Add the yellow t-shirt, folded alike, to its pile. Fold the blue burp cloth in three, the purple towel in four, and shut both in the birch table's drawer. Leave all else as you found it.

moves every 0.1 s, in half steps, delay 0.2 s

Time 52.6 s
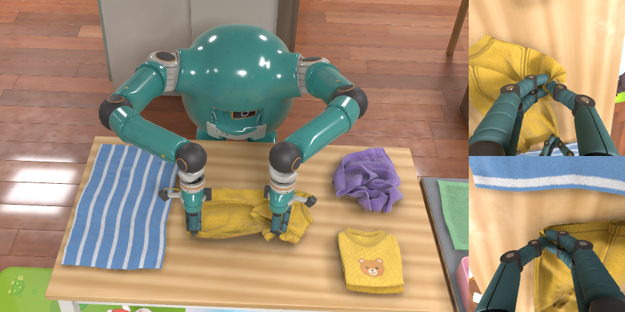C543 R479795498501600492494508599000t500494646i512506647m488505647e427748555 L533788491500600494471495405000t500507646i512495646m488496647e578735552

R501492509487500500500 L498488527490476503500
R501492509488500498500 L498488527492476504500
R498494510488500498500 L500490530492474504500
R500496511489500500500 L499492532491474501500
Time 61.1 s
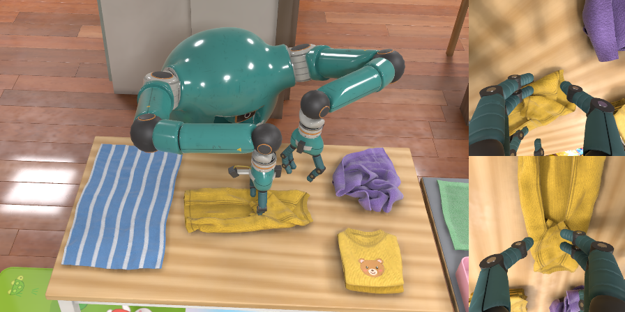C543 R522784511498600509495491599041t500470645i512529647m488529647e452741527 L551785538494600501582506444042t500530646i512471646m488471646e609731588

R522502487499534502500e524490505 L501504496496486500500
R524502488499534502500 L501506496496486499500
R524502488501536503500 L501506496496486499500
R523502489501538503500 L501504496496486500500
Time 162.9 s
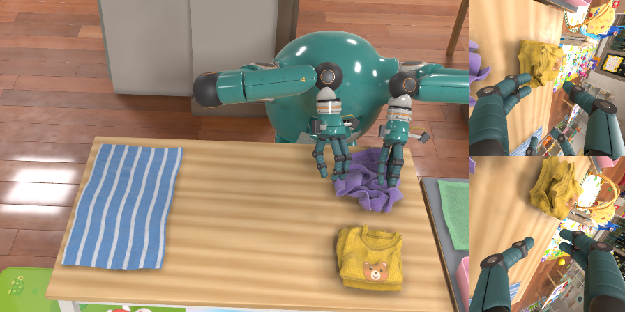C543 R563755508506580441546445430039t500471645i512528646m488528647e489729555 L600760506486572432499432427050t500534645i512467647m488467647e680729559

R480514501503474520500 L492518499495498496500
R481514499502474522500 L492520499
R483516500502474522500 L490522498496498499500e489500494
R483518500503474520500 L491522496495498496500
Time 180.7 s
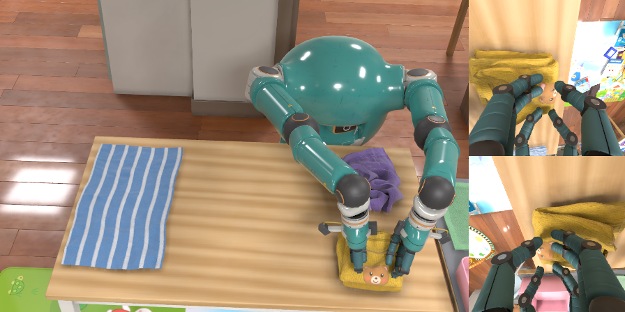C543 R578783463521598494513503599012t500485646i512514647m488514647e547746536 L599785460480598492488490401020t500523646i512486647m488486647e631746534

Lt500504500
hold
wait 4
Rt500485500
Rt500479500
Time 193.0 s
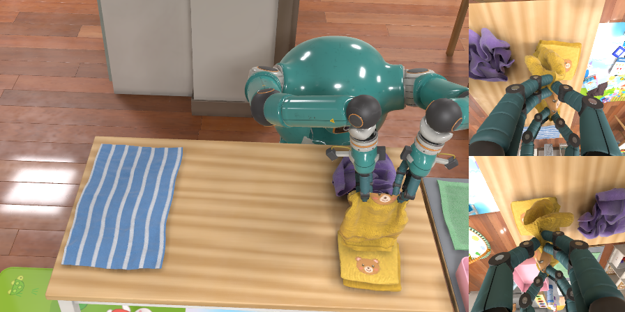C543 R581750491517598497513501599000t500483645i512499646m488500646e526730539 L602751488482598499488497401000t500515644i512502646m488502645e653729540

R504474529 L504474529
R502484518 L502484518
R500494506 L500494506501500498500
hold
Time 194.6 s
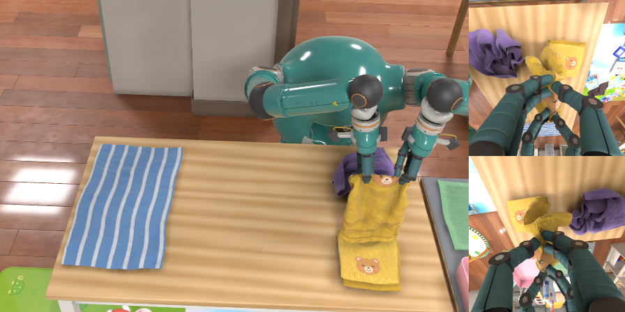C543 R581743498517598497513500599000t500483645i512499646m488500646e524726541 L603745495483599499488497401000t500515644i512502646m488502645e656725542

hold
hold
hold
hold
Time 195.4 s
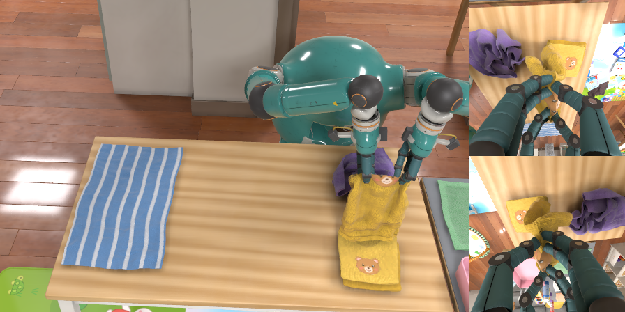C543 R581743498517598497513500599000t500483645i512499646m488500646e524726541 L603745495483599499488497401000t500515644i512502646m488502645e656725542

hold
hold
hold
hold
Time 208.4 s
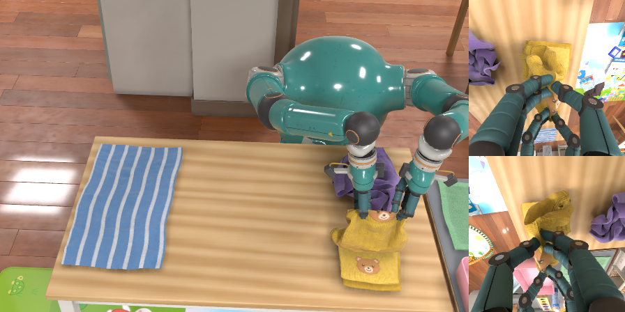C543 R579754482517598495512502599000t500483645i512499646m488500646e530732538 L600756479483598497487495401000t500515644i512502646m488502645e646731539

R504470529 L504470529503500499500
R503480531502500501500 L505480532503500499500
R504490540 L507490539
R506496547 L506498547
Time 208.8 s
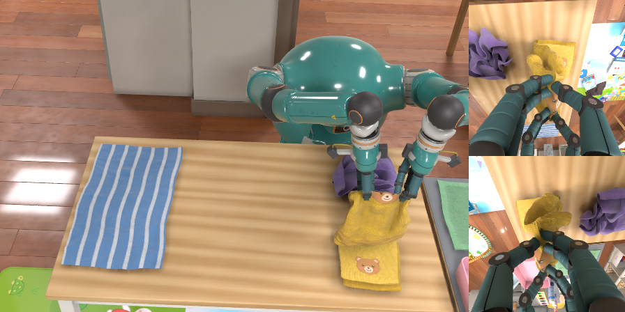C543 R580746488518598497512501599000t500483645i512499646m488500646e532727541 L601747485483598498487496401000t500515644i512502646m488502645e646726541

R506500553e454498502 L506502553
R505500555e457496505 L507500556
R503500550 L506500552
R502502541 L504502540
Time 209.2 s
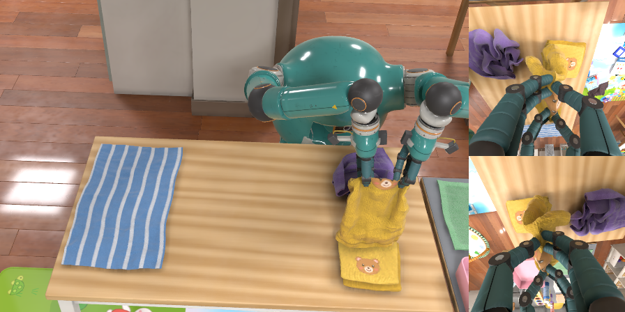C543 R582745499517598497512501599000t500483645i512499646m488500646e524727541 L603747496483599499487496401000t500515644i512502646m488502645e657726542

R502508529 L502508529
R501516520 L501516520
R500520513 L500520511
R500520506 L500520504
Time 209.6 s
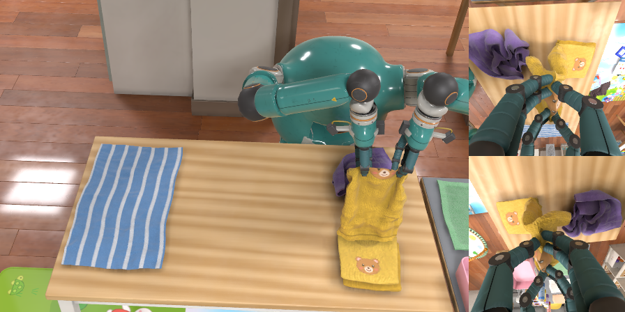C543 R582746507517598497512501599000t500483645i512499646m488500646e518727541 L603748504483598499487496401000t500515644i512502646m488502645e665727544

R500514496 L500514496
R499508487 L500508487
R498504476 L498504476
R497504467 L499504468
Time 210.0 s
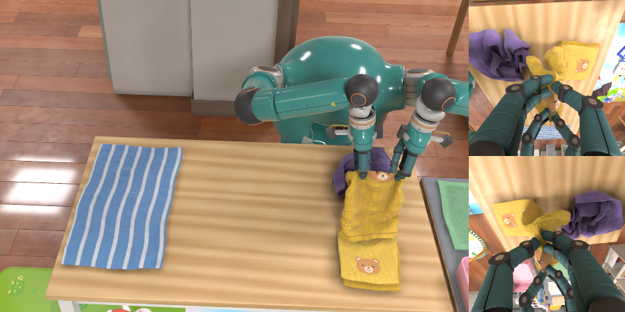C543 R582750507517598497512500599000t500483645i512499646m488500646e515730540 L603751504483598499487497401000t500515644i512502646m488502645e667729543

R496504464 L498504465
R497504467 L497504467
R497506469 L497506467
R499510470 L499508470
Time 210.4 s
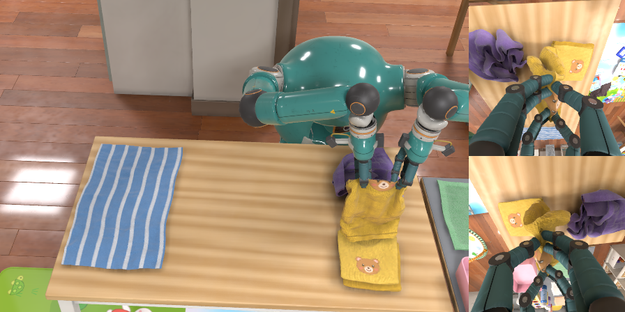C543 R582751500517598498512500599000t500483645i512499646m488500646e518731540 L603752498483598500487497401000t500515644i512502646m488502645e663730542

R498512471e511502498 L498512471
R497514473e509500499 L497516473
R497518473 L497518473
R498522471 L500520472
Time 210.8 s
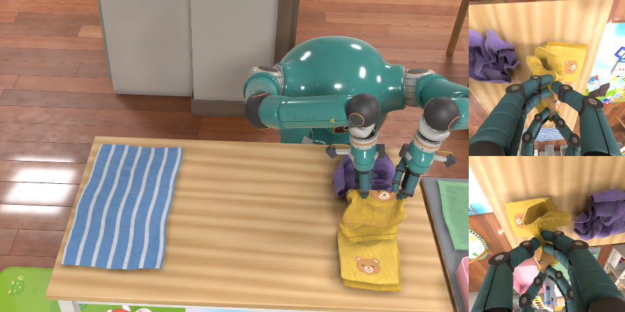C543 R581753494517598498512500599000t500483645i512499646m488500646e522731539 L602755491483598499487497401000t500515644i512502646m488502645e658730540

R498524471 L500524472
R498524476 L499524474
R499514485 L497514484
hold
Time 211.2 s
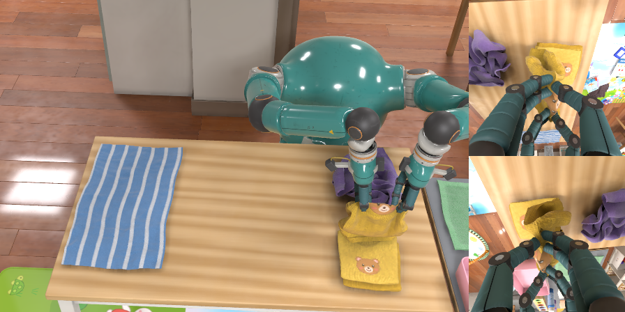C543 R581758488517598498512500599000t500483645i512499646m488500646e524733538 L602760485483599499487497401000t500515644i512502646m488502645e655733539

hold
hold
R498500499
hold
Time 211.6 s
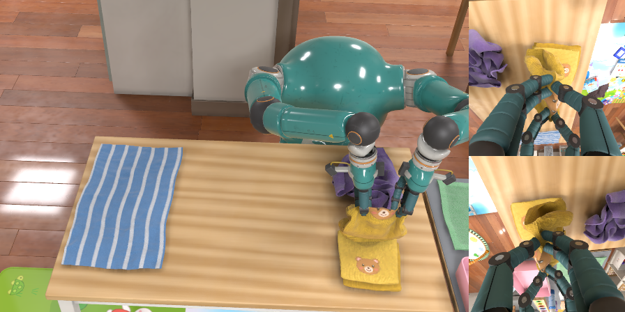C543 R581759486517598498512500599000t500483645i512499646m488500646e525734537 L602761484483598499487497401000t500515644i512502646m488502645e654734538

hold
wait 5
R500500496 L501500496
R499500491 L500500494
R500500489 L499502491498500499500
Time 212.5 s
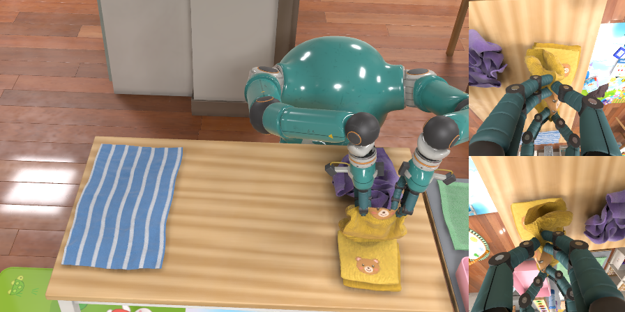C543 R581759486517598498512500599000t500483645i512499646m488500646e525734537 L602761484483598499487497401000t500515644i512502646m488502645e654734538

R498500489497500501500 L497502490
R498502489 L497500490497500501500
R499502491498502499500 L499500491
R500500494
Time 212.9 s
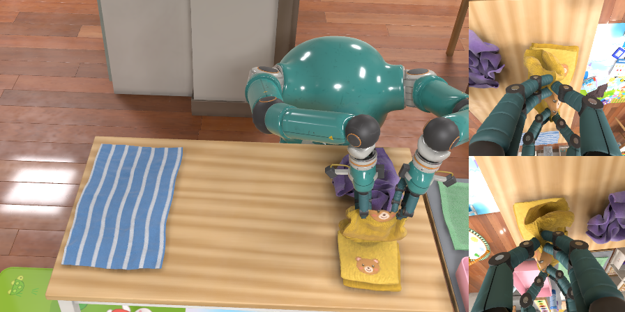C543 R580759484517598497512501599000t500483645i512499646m488500646e527734537 L602761482483599498487496401000t500515644i512502646m488502645e652734538

hold
hold
hold
hold
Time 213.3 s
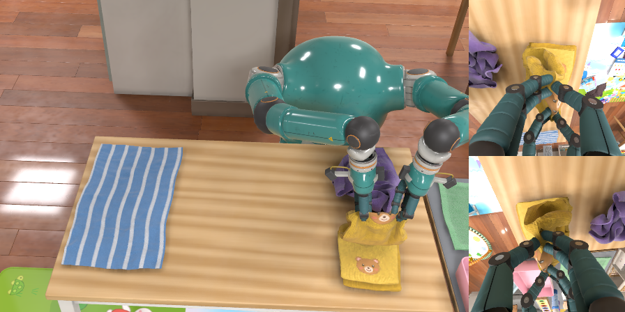C543 R580759483517598496513502599000t500483645i512499646m488500646e528734537 L601761481482598497487495401000t500515644i512502646m488502645e651734538

R499474508 L502474507
R500450517502500501500 L501450515502500501500
R502444524 L500444523
R503456527 L503456527503500499500
R501468530 L504468529
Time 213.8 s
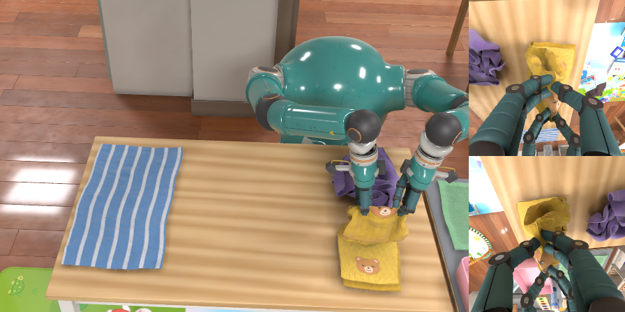C543 R580754484517598497513501599000t500483645i512499646m488500646e529732538 L602756482482598498487496401000t500515644i512502646m488502645e650731539

R501480537502500501500 L503480533
R502490546e464492506 L503490542
R506498553 L504498553
R505500562501500498500 L507502562e557496513
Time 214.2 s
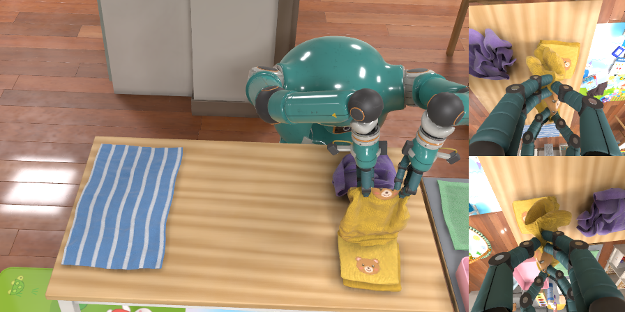C543 R581746491517599497513501599000t500483645i512499646m488500646e528728540 L602748489483598499487497401000t500515644i512502646m488502645e652727541

R505502566 L507502567
R505502562 L505502562
R503504550 L505504549
R502512535 L502512535
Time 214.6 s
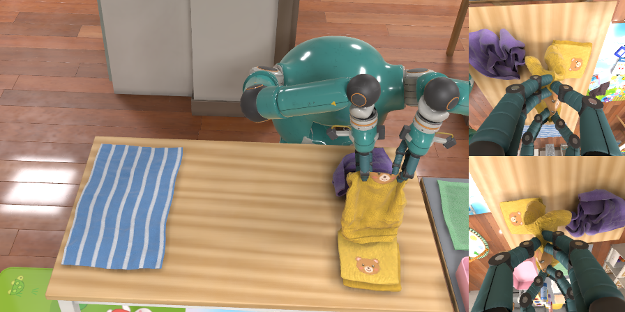C543 R582746504517598497513501599000t500483645i512499646m488500646e518728541 L603748502483598499487496401000t500515644i512502646m488502645e664727543

R500520523 L500520523
R501524515e485504501 L501526515
R501524509 L501524509
R500516496 L501516496
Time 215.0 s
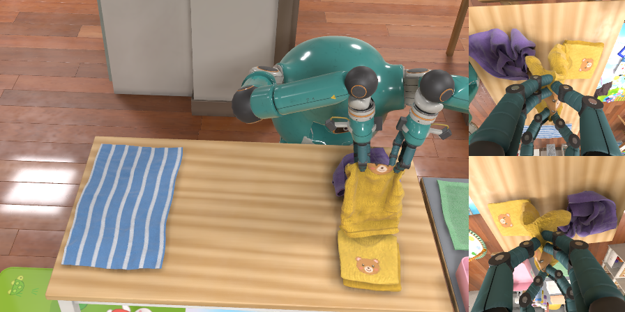C543 R582749513517598497513501599000t500483645i512499646m488500646e513729541 L604750510483598499487497401000t500515644i512502646m488502645e670728545

R497508480 L499508480
R498504465 L498504465
R497504456 L498504454
R497504452 L499504451
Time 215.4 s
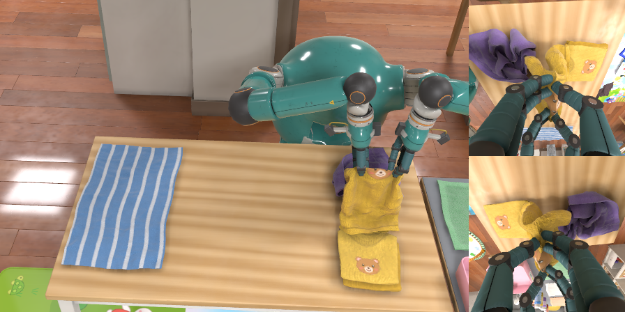C543 R582752512517598497513500599000t500483645i512499646m488500646e512730541 L604754510482598499487497401000t500515644i512502646m488502645e671730544

R497504452 L499504452
R497504456 L497504456
R497506463 L497504463
R496506464 L496506464
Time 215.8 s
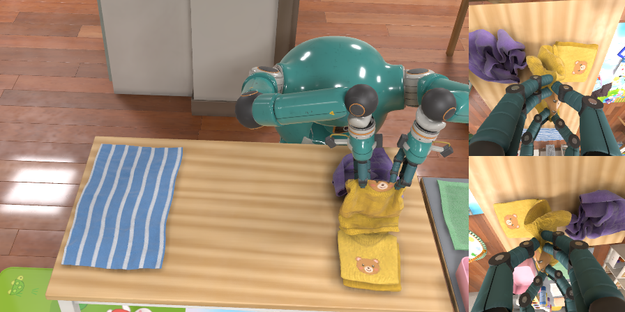C543 R582753502518598498513500599000t500483645i512499646m488500646e517732539 L603755499482598500487497401000t500515644i512502646m488502645e665731542

R496506464 L496506466
R496508464 L498508465
R496510464 L498510465
R497512463 L497512463
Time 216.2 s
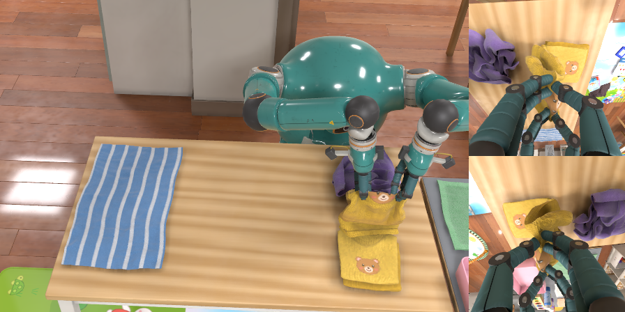C543 R581755494518598498513500599000t500483645i512499646m488500646e521733538 L602756491482598500487497401000t500515644i512502646m488502645e659731540

R496516460 L496514460
R497518463 L496518460
R497520463 L497522463
R497520467 L497520467
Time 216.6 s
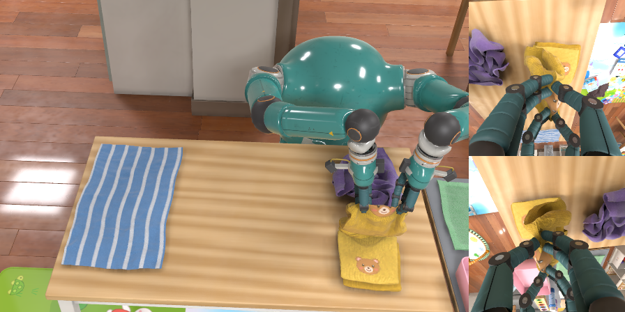C543 R580757486518598498513500599000t500483645i512499646m488500646e527734537 L602759483482598499487497401000t500515644i512502646m488502645e652733538

R497520473 L498520471
R496520477 L498520478
R497518480 L498518482
R500510489499500502500 L500510489
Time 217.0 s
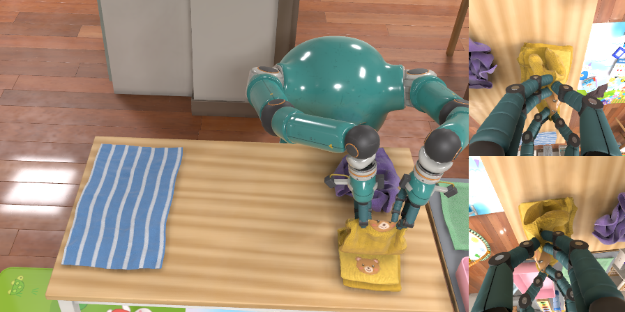C543 R580762478518598498513500599000t500483645i512499646m488500646e533736537 L601764476482598499487497401000t500515644i512502646m488502645e644735537

R501504498
hold
R498500499 L500500500
hold
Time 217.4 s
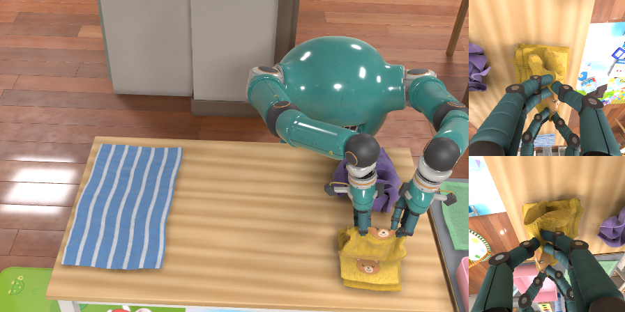C543 R580765476517599498513500599000t500483645i512499646m488500646e535737536 L601766473483598499487497401000t500515644i512502646m488502645e641736536

hold
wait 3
R500494504503500499500 L500494506503500499500
R503490510504500500500 L502490511506500500500
R502490511506500500500 L501490513506500500500
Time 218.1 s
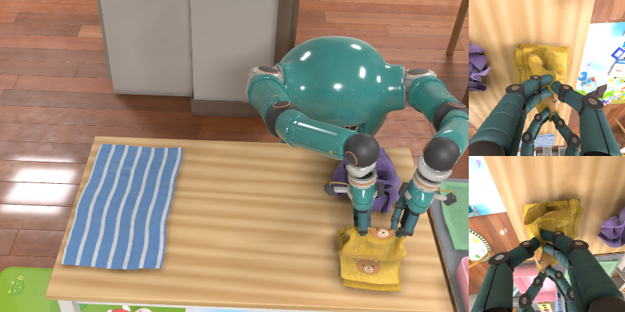C543 R579765476517599498513500599000t500483645i512499646m488500646e535737536 L601766473483598499487497401000t500515644i512502646m488502645e641736536

R501494513508500501500 L501494513506500500500
R502498511507498498500 L501498515507502498500
R500500511507498498500 L501500515509502499500
R498500512508500501500 L501502513508500501500
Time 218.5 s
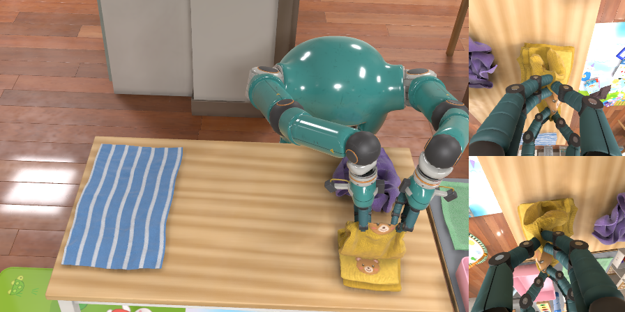C543 R580763478517598502513495599000t500483645i512499646m488500646e538736537 L601764476483598503487501401000t500515644i512501646m488502645e640735537

R500500511508500501500 L501502513508500501500
R502504511508500501500 L501504513509500499500
R500506511507500498500 L500506513507500498500
R498504506504500500500
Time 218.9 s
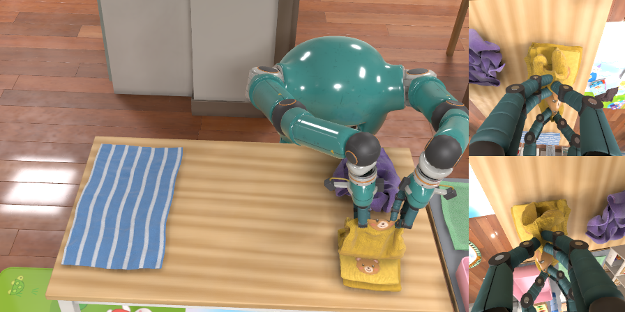C543 R580763481518598508512490599000t500483645i512499646m488500646e540736537 L601765479483598509487507401000t500515644i512501646m488502645e640735537

L501500503
hold
hold
hold
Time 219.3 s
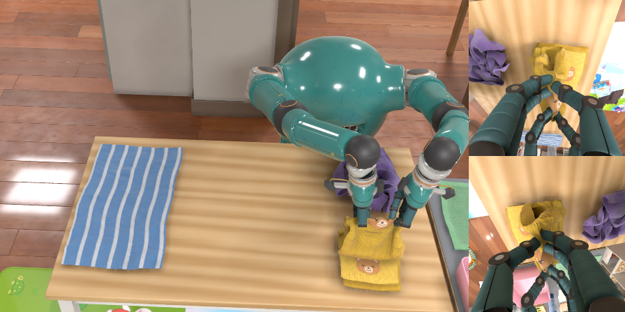C543 R580764482518598512511486598000t500483645i512499646m488500646e540737537 L601765481483598513487510401000t500515644i512501646m488502645e640736536

hold
R501494503 L501494503
R500486506498500499500 L502486507
R500482506 L501482509
R498484506 L500482511498500499500
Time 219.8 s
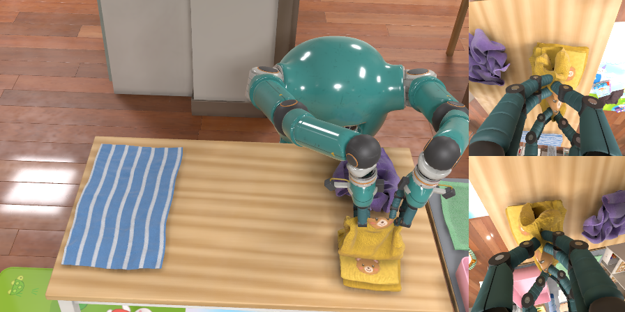C543 R580763482518598512512486598000t500483645i512499646m488500646e540736537 L601765481483598513487510401000t500515644i512501646m488502645e640736537

R500486504 L501484509
R500486504497500501500 L502486507499500502500
R500490504 L500490504
L499496502
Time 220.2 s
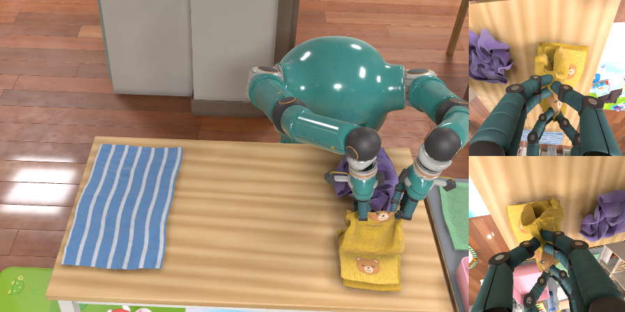C543 R580760484518598511511487598000t500483645i512499646m488500646e540735538 L601761483484598511487509401000t500515644i512501646m488502645e642734537

hold
hold
hold
hold
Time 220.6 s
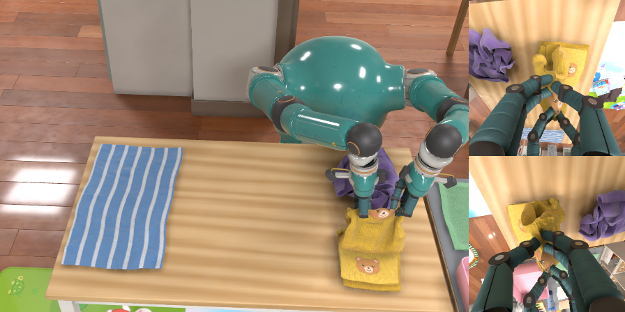C543 R580758484517598510511488599000t500483645i512499646m488500646e539734538 L601760484483598511487509401000t500515644i512501646m488502645e643733538

hold
hold
hold
hold
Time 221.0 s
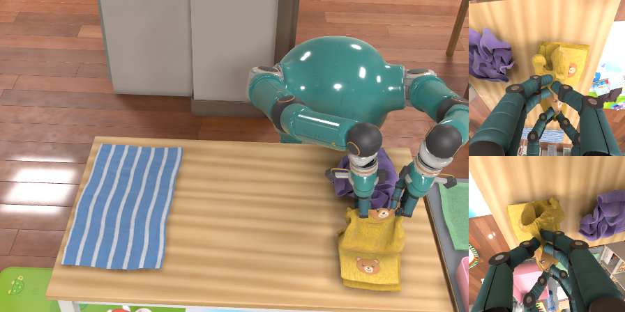C543 R580758484517598510511488599000t500483645i512499646m488500646e539734538 L601760484483598512487509401000t500515644i512501646m488502645e643733538

hold
hold
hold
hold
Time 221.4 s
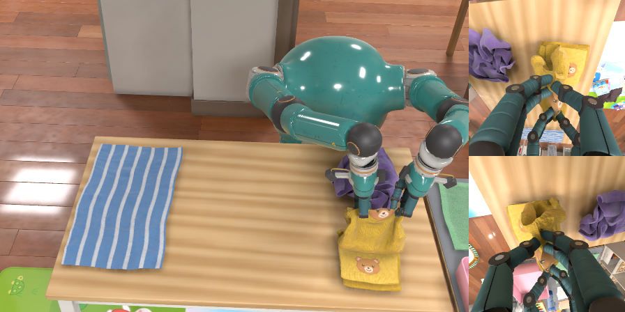C543 R580758484517598510511488599000t500483645i512499646m488500646e539734538 L601760484483598512487509401000t500515644i512501646m488502645e642733537

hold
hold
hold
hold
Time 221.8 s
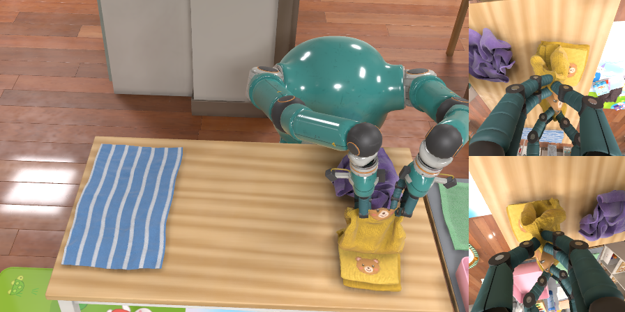C543 R580758484517598510511488599000t500483645i512499646m488500646e539734538 L601760484483598512487509401000t500515644i512501646m488502645e642733537

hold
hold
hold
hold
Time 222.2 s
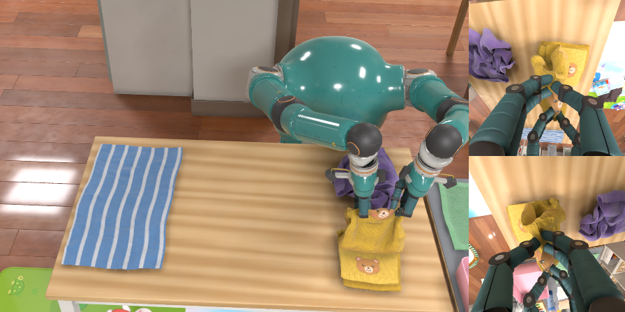C543 R580758484517598510511488599000t500483645i512499646m488500646e539734538 L601760484483598512487509401000t500515644i512501646m488502645e642733537

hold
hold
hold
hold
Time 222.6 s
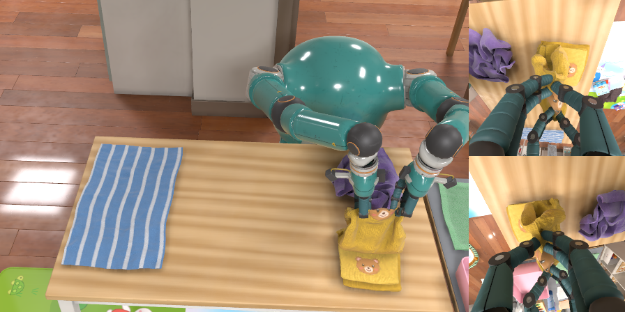C543 R580758484517598510511488599000t500483645i512499646m488500646e539734538 L601760484483598512487509401000t500515644i512501646m488502645e642733537

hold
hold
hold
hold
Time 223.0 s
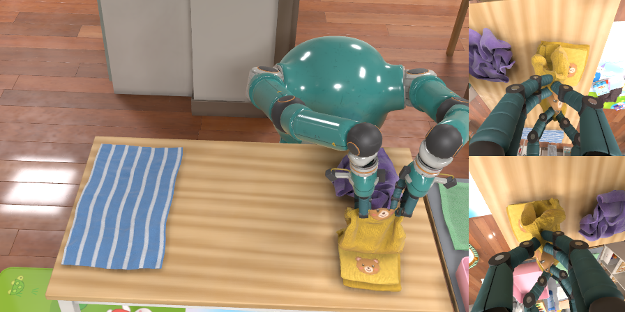C543 R580758484517598510511488599000t500483645i512499646m488500646e539734538 L601760484483598512487509401000t500515644i512501646m488502645e642733537

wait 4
R499508497e489500500 L501510498498500499500
R500518496498500499500e475504497 L500518496496500499500
R501520492496500499500e476510495 L501520492496500500500
R500520489494502500500 L500520487494500500500
R497516484491502501500 L501516481491500501500
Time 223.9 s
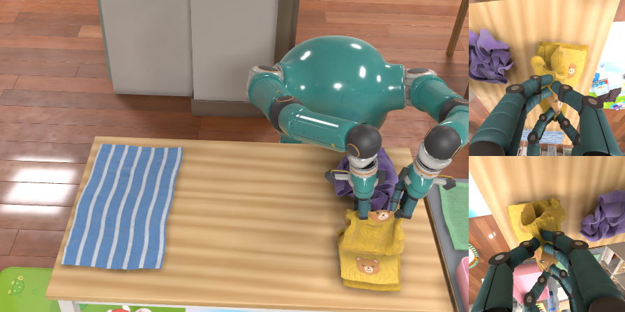C543 R580760484518598509511489599000t500483645i512499646m488500646e536734538 L601762483483598510487508401000t500515644i512501646m488502645e644734537

R498514478489500500500 L499516474489498500500
R498514471489500500500 L499514470489498500500
R497516467489502500500 L497516467489500500500
R497522467491502501500 L498520465491500501500
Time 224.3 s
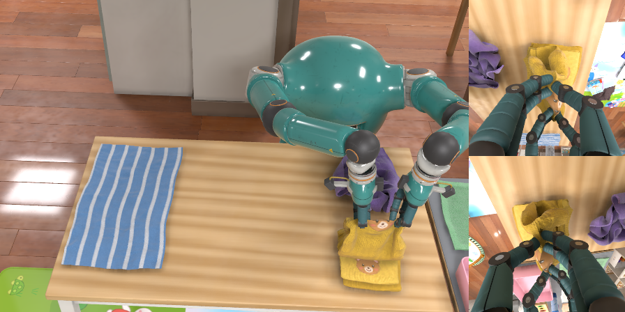C543 R580764480517598503512495599000t500483645i512499646m488500646e533736537 L601766479483598504487502401000t500515644i512502646m488502645e646736536

R497526469493500502500 L497526467494500500500
R498530471494500500500 L499530470496498500500
R497534475 L497534473496498500500
R498534478 L498536476496500500500
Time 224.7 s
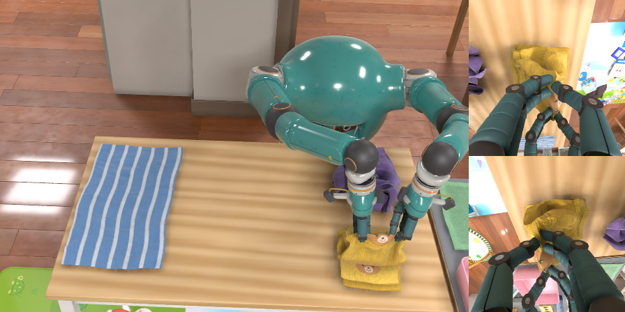C543 R579769473517599496513502599000t500483645i512499646m488500646e536739536 L601770472483598498487496401000t500515644i512502646m488502645e643738536

R499534480 L497534480496500500500
R497534484 L498532482
R499534487 L499534485498500499500
R498534489 L498534489
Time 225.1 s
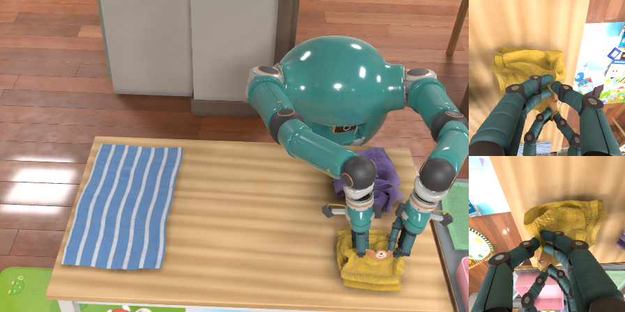C543 R579776468517598495513503599000t500483645i512499646m488500646e538743535 L600778466482598495488493401000t500515644i512502646m488502645e640742534

R499532491 L499532491
R498532495 L498532493
R499528497 L498528495
R499518497 L499518497
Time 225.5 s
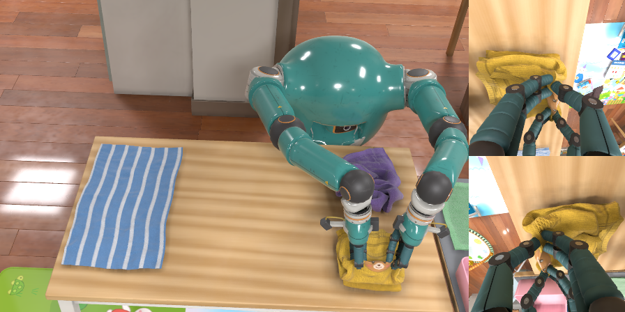C543 R578784465517598495513503599000t500483645i512499646m488500646e538747534 L600785464483598494488492401000t500515644i512502646m488502645e640746533

hold
hold
hold
hold
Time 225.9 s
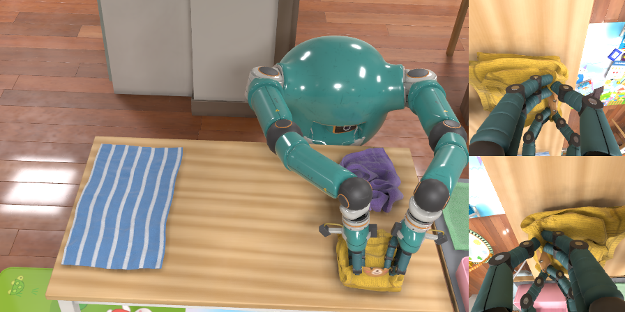C543 R578788465517598495513503599000t500483645i512499646m488500646e536749533 L599789463483598494488492401000t500515644i512502646m488502645e640748533

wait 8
Rt500530483i500478486m500477485 Lt500471483i500521486m500521486
Rt500518491i500494494m500493493 Lt500484491i500506494m500505494
Rt500499499i500516500m500516500 Lt500503499i500483500m500482500
Rt500489501i500523501m500526501 Lt500513501i500473501m500473501
Rt500486502i500528501m500527501 Lt500517503i500471502m500471502
Rt500487502i500524501 Lt500516502i500480501m500480501
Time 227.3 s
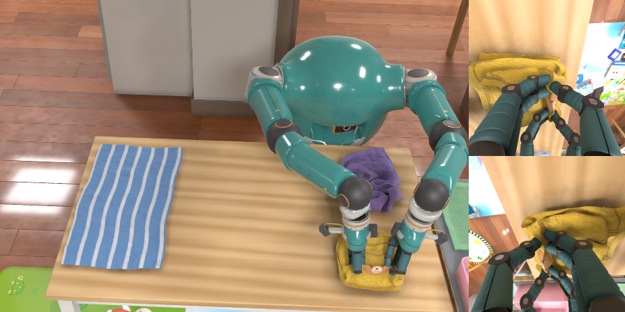C543 R578788465517598494513503599004t500484643i512506645m488506645e536749533 L599789463483598494488492401002t500514643i512495645m488494645e640748533

Rt500495501i500519500m500508500 Lt500506501i500492501m500492501
Rt500499500i500513500m500501500 Lt500501500m500499500
Rm500501500 Lt500499500m500499500
Rt500506499i500495500m500496500 Lt500494499i500504499m500504499
